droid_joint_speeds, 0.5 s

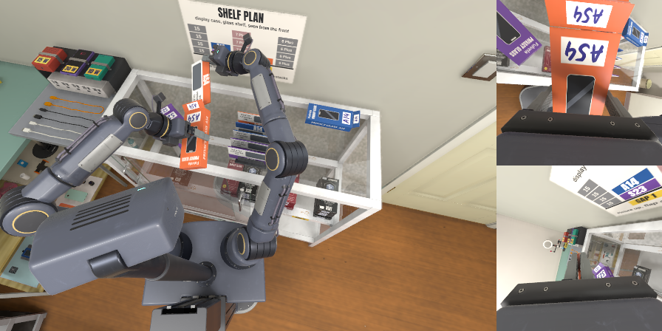R joints -8 30 9 55 30 51 5, 654 -42 1376, 54 77 -35, 19 -51 -84, 5. L joints 10 6 53 91 -5 69 34, 369 -2 1296, 19 -51 -84, -18 -86 48, 92. Torso joints 571. Base. Camera -58 -175 1949, 45 -1 -90, -3 -100 -1

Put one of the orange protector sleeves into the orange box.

[0.00, -0.11, 0.04, 0.28, 0.04, -0.12, -0.07, 1.00, 0.00, 0.00, 0.00, 0.00, 0.00, 0.00, 0.00, 0.23, 0.000, 0.000, 0.000, 0.000]
